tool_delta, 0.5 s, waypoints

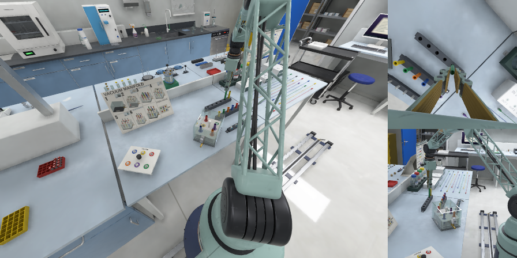R 279 571 986, 0 100 1, 40 -1 92, 14. Base. Head -33 48. Camera 727, 0 74 67, 100 0 0

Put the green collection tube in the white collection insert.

R494428414501500500486
